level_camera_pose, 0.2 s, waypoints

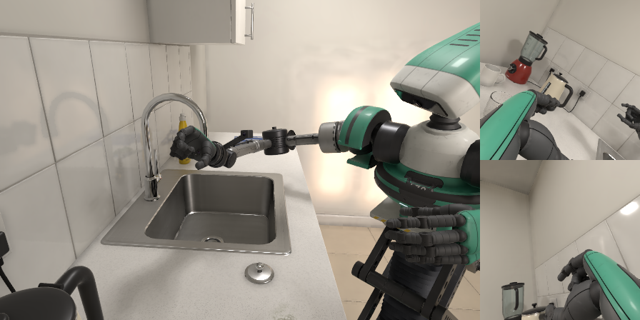R -103 206 598, -2 10 -100, -61 -79 -6, 26, tips 15 18 124, 15 75 125, 6 44 75, -10 40 66, -21 39 59. L 269 260 435, -80 25 55, 59 20 78, 96, tips 15 12 123, 21 -106 124, 4 -106 125, -13 -107 122, -28 -104 102. Camera 654, 0 34 94, 100 -1 0
R474551399498510400439421494026t500500500i500500500m500500500r500500500l500500500 L567565359420525555559520578096t500500500i500500500m500500500r500500500l500500500

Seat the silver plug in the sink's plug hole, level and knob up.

R478559397503524403434427480026t500500501i500500501
